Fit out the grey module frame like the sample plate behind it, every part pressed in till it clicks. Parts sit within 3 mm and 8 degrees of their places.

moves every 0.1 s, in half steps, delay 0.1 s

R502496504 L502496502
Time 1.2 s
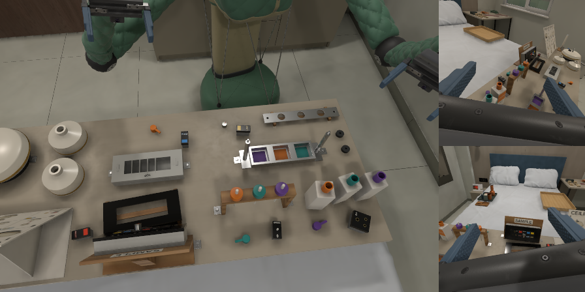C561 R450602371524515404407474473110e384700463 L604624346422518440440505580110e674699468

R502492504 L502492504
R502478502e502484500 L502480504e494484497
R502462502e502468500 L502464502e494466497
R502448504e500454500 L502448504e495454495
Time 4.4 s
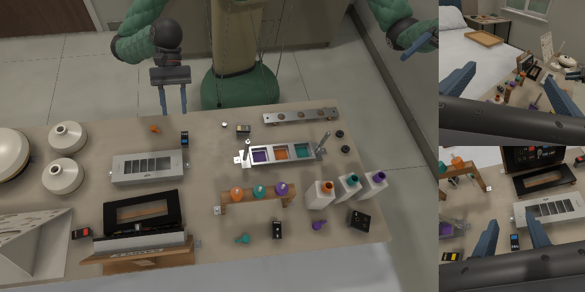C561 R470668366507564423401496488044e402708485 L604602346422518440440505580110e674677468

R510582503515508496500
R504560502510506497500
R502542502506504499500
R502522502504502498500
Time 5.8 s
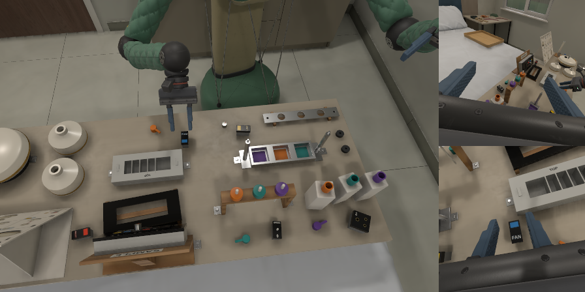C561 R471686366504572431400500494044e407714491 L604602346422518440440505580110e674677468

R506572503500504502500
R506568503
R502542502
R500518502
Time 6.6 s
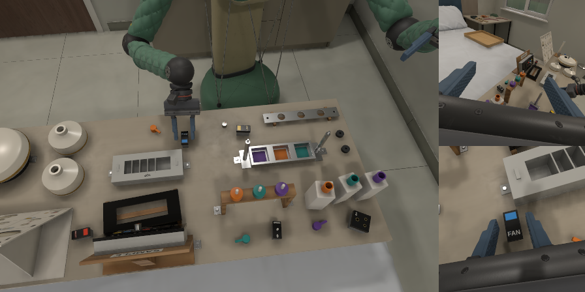C561 R472701366503572430400499496044e409717499 L604602346422518440440505580110e674677468

R500496502500500500460
R502496502500500500460
R502496502500500500475
hold
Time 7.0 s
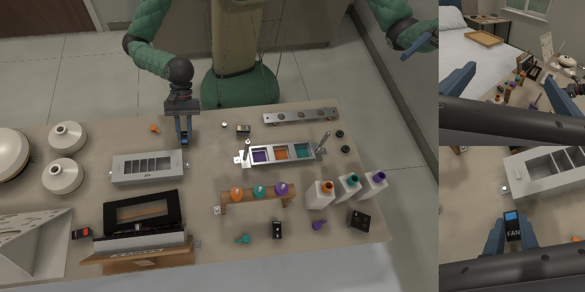C561 R472701366503572431400500496023e409717499 L604602346422518440440505580110e674677468

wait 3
R500470502
R496444500
R485422490500498500500
R470414478500496500500
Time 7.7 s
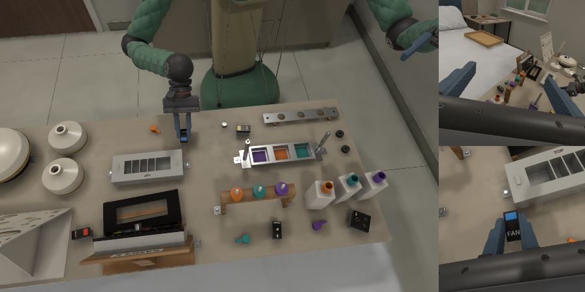C561 R471693366503572431400500495023e407715493 L604602346422518440440505580110e674677468

R450428466
R429444451500498500500
R420468444500496500500
R418486442498496500500e478476481
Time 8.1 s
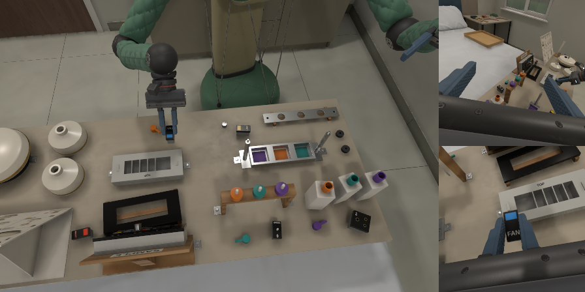C561 R461681358504572431400500493023e402709486 L604602346422518440440505580110e674677468

R414498441498498502500e482480486
R420506444498498502500e486482486
R433516454e489486491
R448528465500498500500e496494498
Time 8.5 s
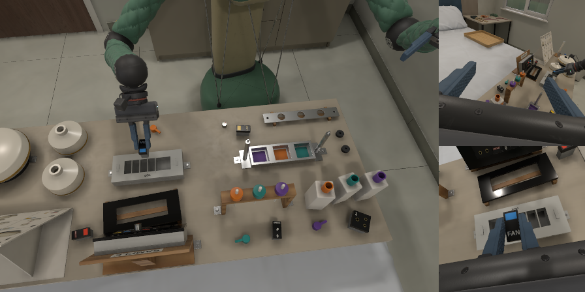C561 R443680345506572431400499491023e397704484 L604602346422518440440505580110e674677468

R468534480500498500500e504504502
R489532493
R500520502
hold
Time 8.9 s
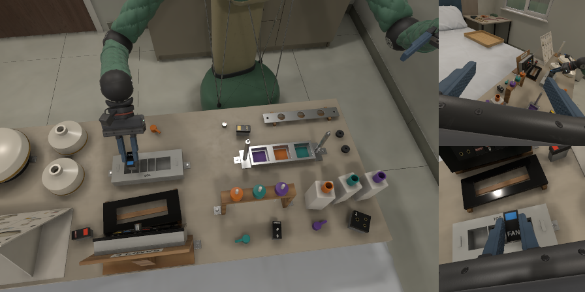C561 R435688340507572431401500489023e396704486 L604602346422518440440505580110e674677468

hold
R500496502
hold
hold
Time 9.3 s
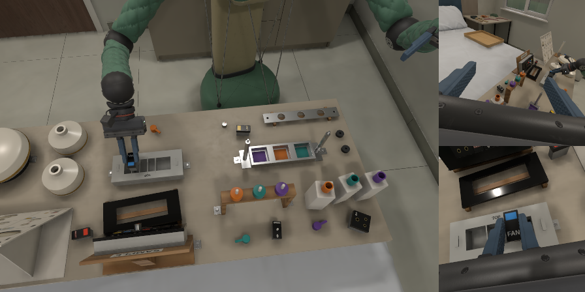C561 R435689340507572431401500489023e396704486 L604602346422518440440505580110e674677468

R502498502
R502504502
R502512502
R502522502
R500528502
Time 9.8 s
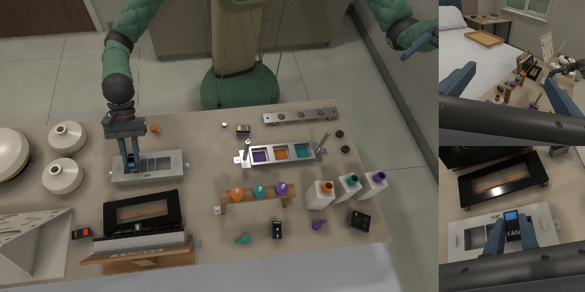C561 R435691340507572431401499489023e397705487 L604602346422518440440505580110e674677468

R500528504
R500530502
R500530502
R500524502
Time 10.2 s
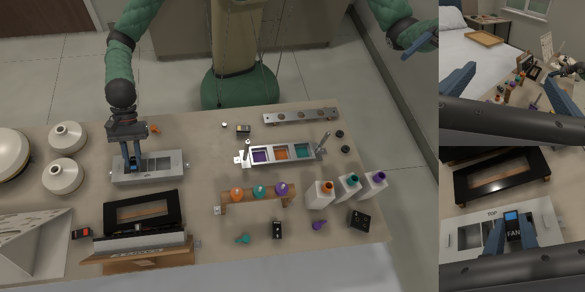C561 R435696340507571430401500489023e398706490 L605602347422518440440505580110e674677468

R500526502
R500528500
R500530500
R500530500
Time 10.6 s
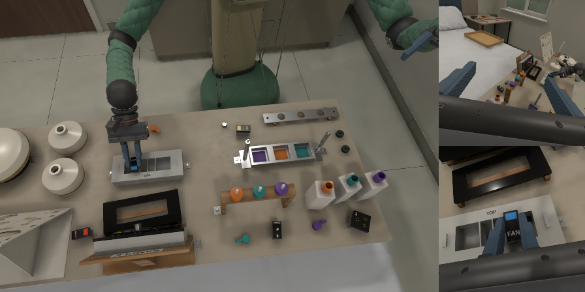C561 R435697340507570429401499489023e399707491 L605602347422518440440505580110e674677468

hold
hold
R500512502
R500504502504498500510
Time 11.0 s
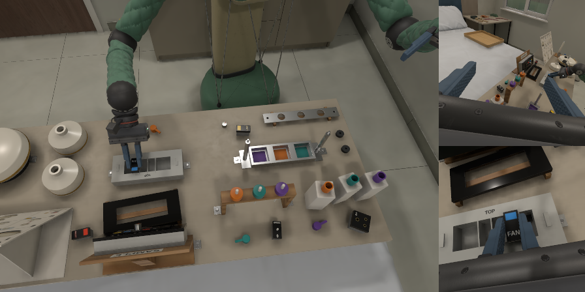C561 R435698340507571430401500489023e399707491 L604602346422518440440505580110e674677468

R500504502504498500508
hold
hold
R503486504
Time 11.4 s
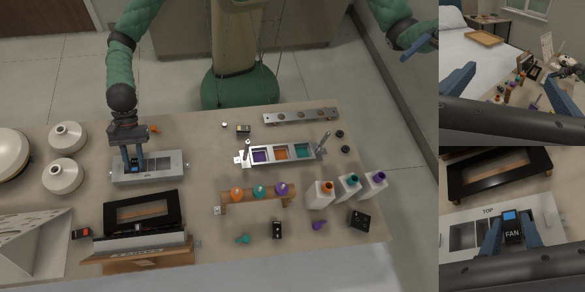C561 R435699340508572431401500489031e398707490 L604602346422518440440505580110e674677468

R503468504
R509450505500502500500
R533444514502504500500
R559446525504504500537
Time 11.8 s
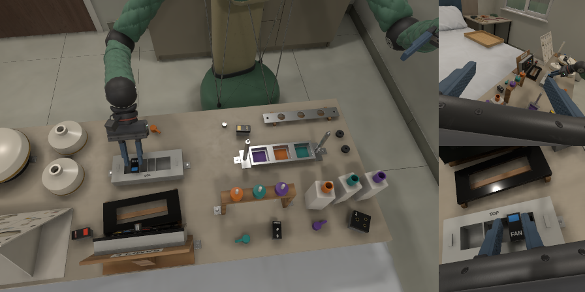C561 R437693341507572431401500490031e397705488 L604602346422518440440505580110e674677468

R577456533504504500500
R588468539504504500500e528512465
R592480541504504500500e536518466
R594486542504504500500e538518466
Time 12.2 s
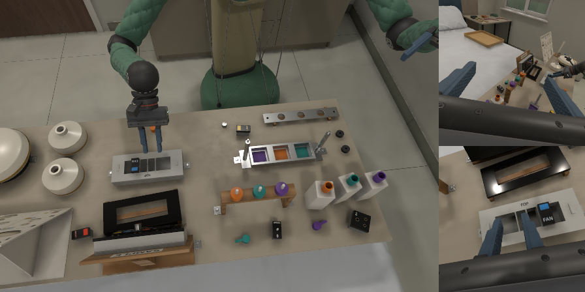C561 R456684349504574433400499493031e402707481 L604602346422518440440505580110e674677468

R594492542504504500500e542518467
R594494542504502500500e539514464
R596496542504502500500e503484456
R594496542504504498500e469448442
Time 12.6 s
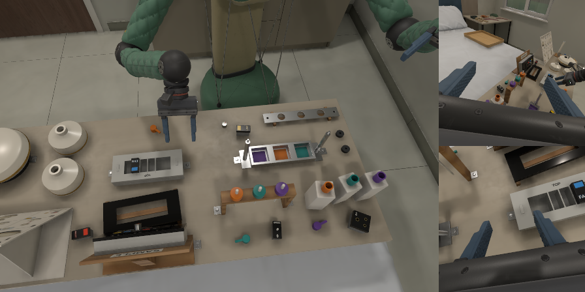C561 R477684357502576435400499496068e407708474 L604603346422518440440505580110e674677468

R592496541504504498500e462432431
R593500544506504499500e473434422
R596502542e492436416
R596502542504502500500e506446414
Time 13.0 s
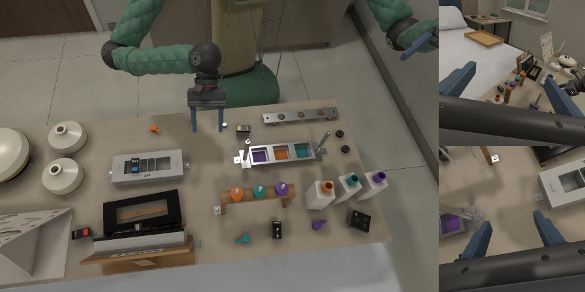C561 R495684365500578438400499499068e401698463 L604602346422518440440505580110e674677468

R592506541506504499500e518452416
R590510541506504499500e528458419
R578512536e531466429
R565516530504502498500e527472441
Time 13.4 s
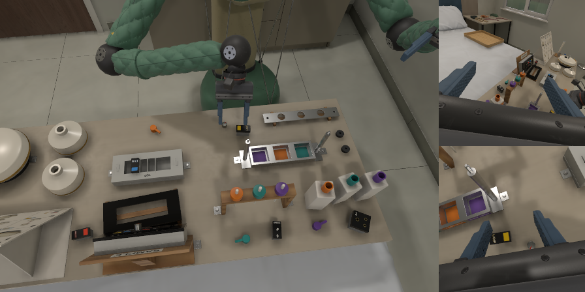C561 R516687373498580440400499502068e404685443 L604602346422518440440505580110e674677468

R540524519e513474461
R521526511e501474476
R507516507e499486490
Re503496494
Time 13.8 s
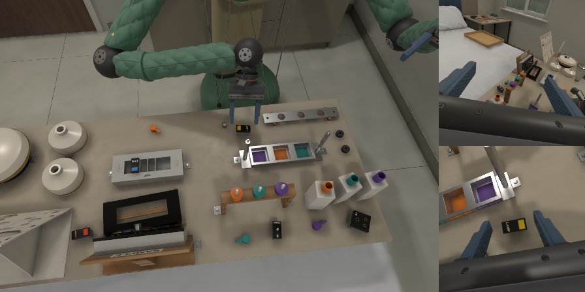C561 R521692376498581441400499503068e405680437 L604602346422518440440505580110e674677468

hold
hold
R502516500498502500500
R502534498
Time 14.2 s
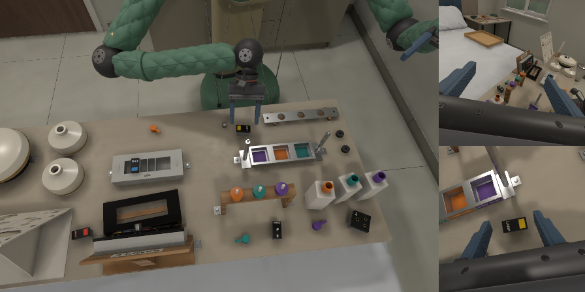C561 R521692376498581441400500503068e405680437 L604602346422518440440505580110e674677468

R502538498
R500530500
R500518502498500500500
R502508504
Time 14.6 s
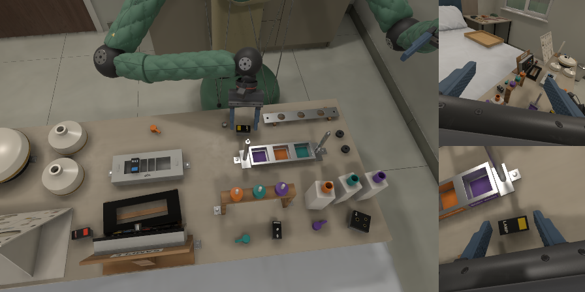C561 R522700375498580441400500504068e404682439 L604602346422518440440505580110e674677468

R502502504
hold
R500498502500500500460
R500496502500500500460
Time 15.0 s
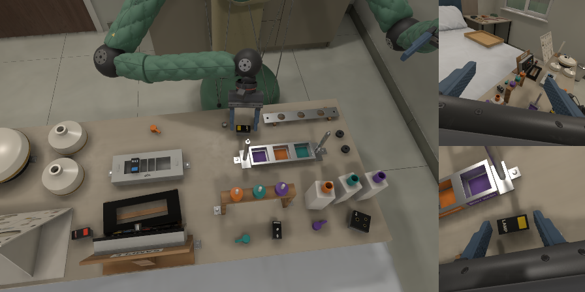C561 R522701376498580440400500504068e404682440 L604602346422518440440505580110e674677468

R502496502500500500460
R502496502500500502460
R502496502500500502490
R502496502500500500490
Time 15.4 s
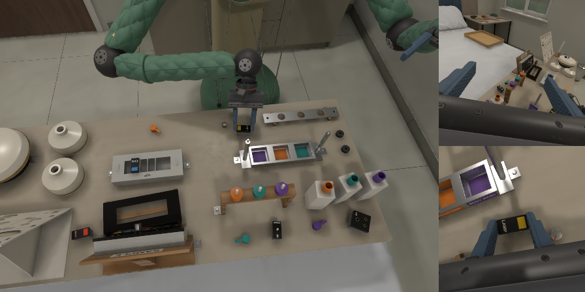C561 R522701375497580440400499504047e404682440 L604602346422518440440505580110e674677468

R500498502500500500490
R500498502
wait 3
R500472502500494500500
R498448500500486500500
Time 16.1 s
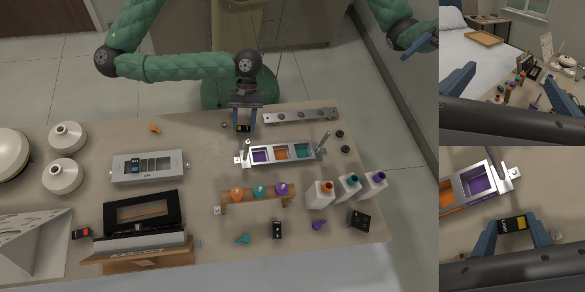C561 R522701375497580440400499504047e404682440 L604602346422518440440505580110e674677468

R485438494500476500500
R469434486500468500500
R452444480500466500500
R441456475500464500500
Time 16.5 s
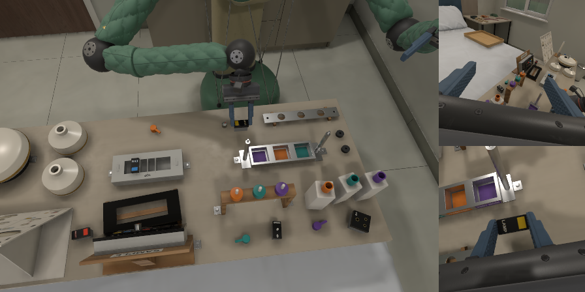C561 R518689374507580441401499487047e396672440 L604602346422518440440505580110e674677468

R435468474500462500500
R431472474500462500500
R431478474500464498500
R427484471500462498500e436392547
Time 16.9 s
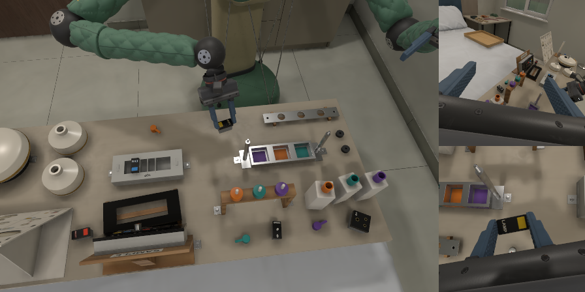C561 R504682368523581445408499461047e377651449 L604602346422518440440505580110e674677468

R427488473498462500500e449396542
R427490473498464500500
R427492473500464500500
R425494471500462500500
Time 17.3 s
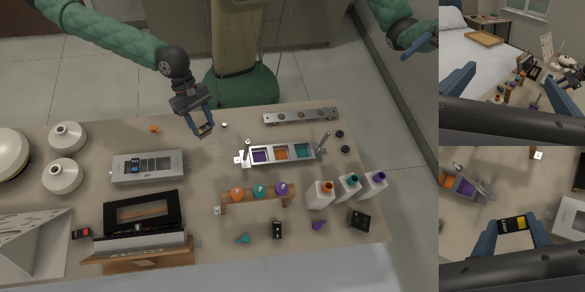C561 R488680362537580453422499437047e364626459 L604602346422518440440505580110e674677468

R427496473500462500500
R425498473500464500500
R424498475500464500500
R424498475500462500500
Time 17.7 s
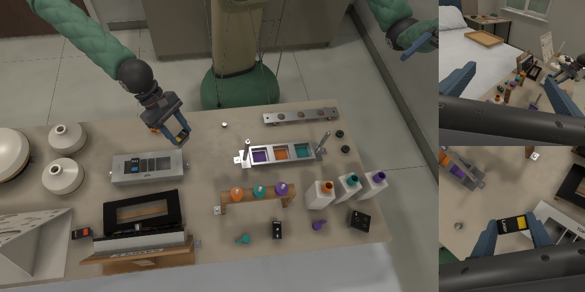C561 R472680355549580466443500418047e360613466 L604602346422518440440505580110e674677468

R426498477498462502500
R426498477498462502500
R426500477500462500500
R426504475500462500500
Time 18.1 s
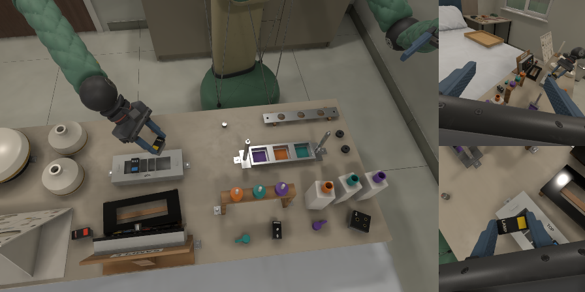C561 R455680349556580480468499405047e359610467 L604602346422518440440505580110e674677468

R426506475500462502500
R428510477500464502500
R436516482500468500500
R449520488500474500500
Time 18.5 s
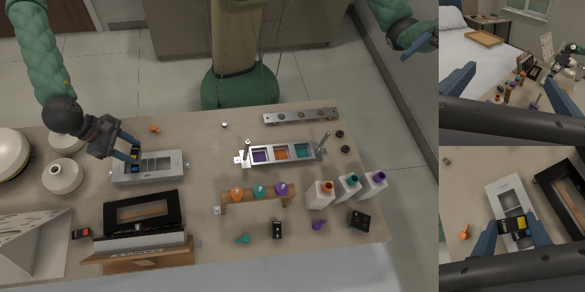C561 R438682343560580497495500400047e361618463 L604602346422518440440505580110e674677468

R471526492500482502500
R488526499498488502500
R498518502
R500502504500498502500
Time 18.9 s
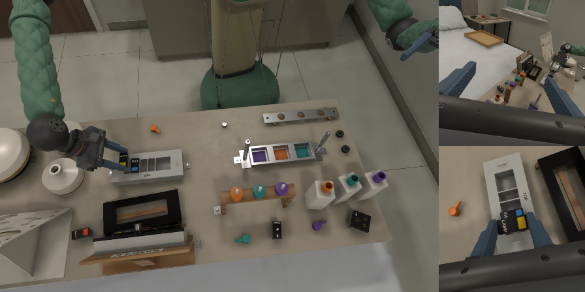C561 R431688341560580506510499401047e364626459 L604602346422518440440505580110e674677468

R500496504
hold
hold
R502496502
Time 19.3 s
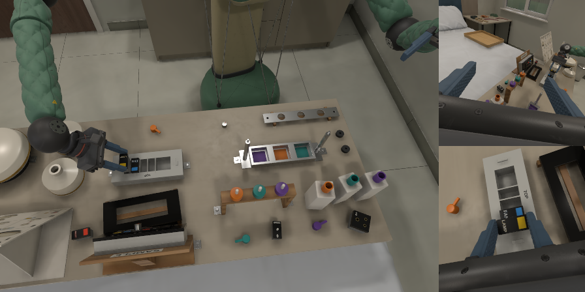C561 R430689341559580506511500401047e364626459 L604602346422518440440505580110e674677468

R502498502
R502504504
R502514504
R502522504
R502524504
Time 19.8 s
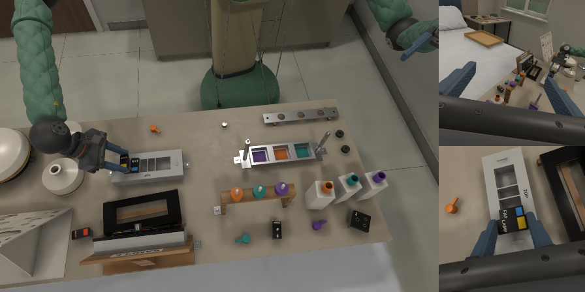C561 R431691341559580506511500401047e364627459 L604602346422518440440505580110e674677468

R500524504
R502524502
R502526502
R502522502
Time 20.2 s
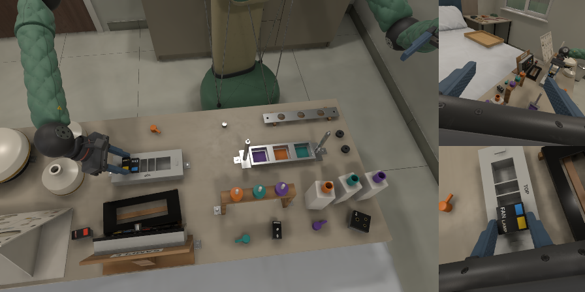C561 R430696341559580506511499401047e365629459 L604602346422518440440505580110e674677468

R502522504500500500500
R502526502
R502528502
hold
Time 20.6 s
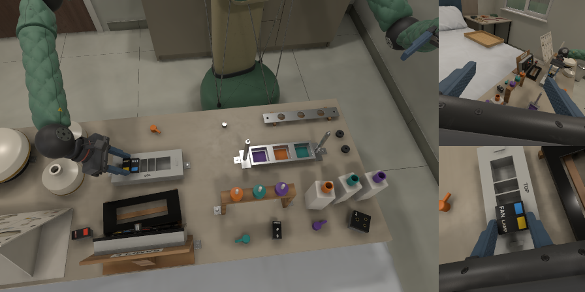C561 R430697341560579506512499401047e365630458 L605602347422518440440505580110e674677468

hold
hold
hold
R503508504
R503502504498500502513
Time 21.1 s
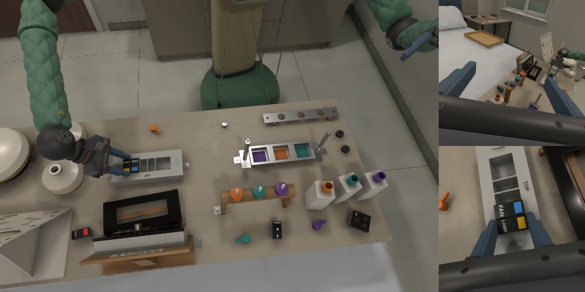C561 R430698341560579507512500401047e366631458 L604602346422518440440505580110e674677468

R503500504
hold
hold
R503494506498500502500
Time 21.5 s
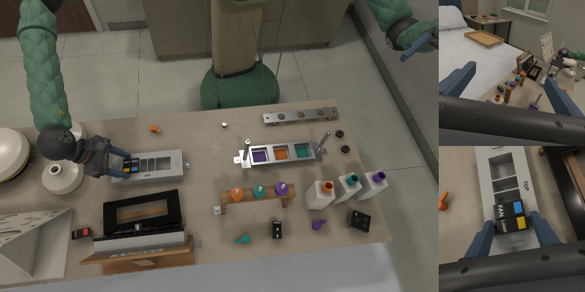C561 R430699341560580507512500401060e365630458 L604602346422518440440505580110e674677468

R502474504497500506500
R496450498499500512500
R485438478497498522500
R475442457494494530484
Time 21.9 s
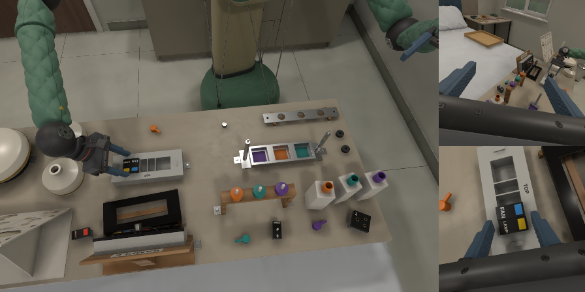C561 R430694341556582506512500401060e365628458 L604602346422518440440505580110e674677468

R467456436494494534500
R461472423493494537500
R458484416493494537500
R458488414493494537500
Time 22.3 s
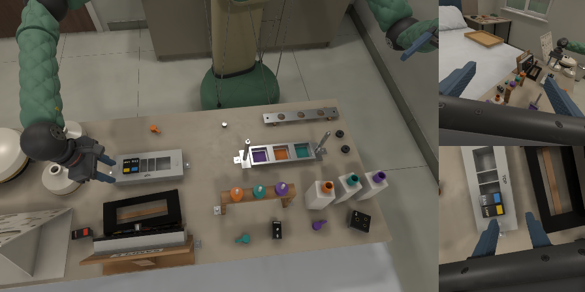C561 R423685328535594505516499401044e372633448 L604602346422518440440505580110e674677468

R458494416491494537500
R456498414491494539500
R456502416491494537500
R459504419491494537500
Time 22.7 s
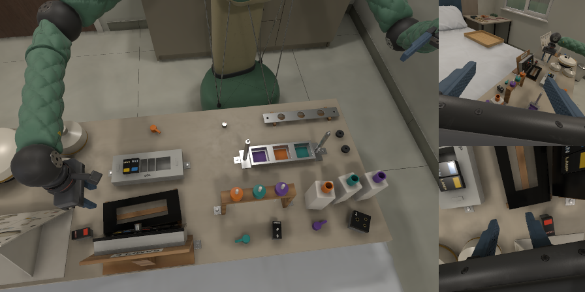C561 R412685307505600501521500402044e387638429 L604602346422518440440505580110e674677468

R462512427490496533500
R471518442491496527500
R480526465493496521500
R490528485496496516500
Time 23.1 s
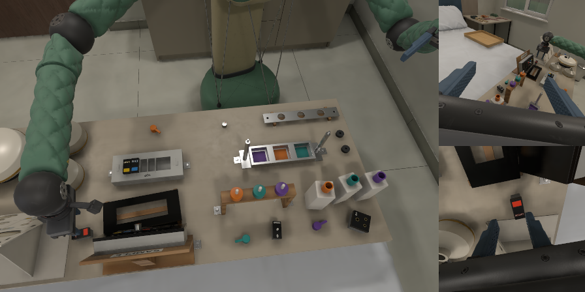C561 R405687293486599496524500403044e395638422 L604603346422518440440505580110e674677468

R494516497497498508500
R498504502
hold
R502496502
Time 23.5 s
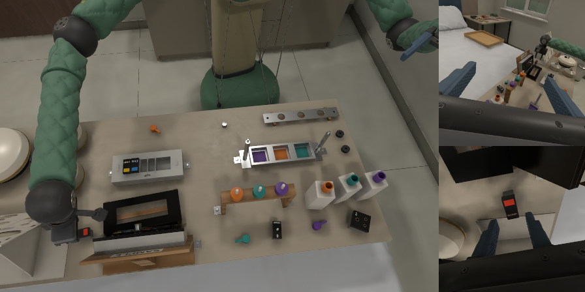C561 R404692291479598494526500403044e397639420 L604602346422518440440505580110e674677468

R502500502
R498518502500502500500
R496538502500502498500
R498540500
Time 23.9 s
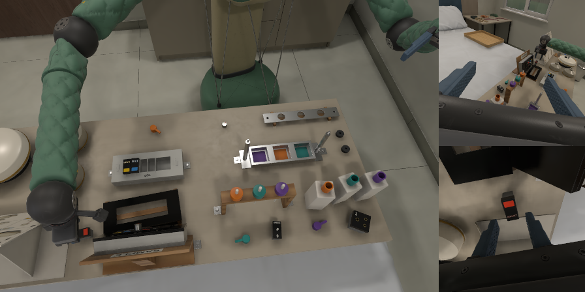C561 R403695290479598494525500403044e398641420 L604602346422518440440505580110e674677468

R500532502
R502518504
R502506502500500500500
hold
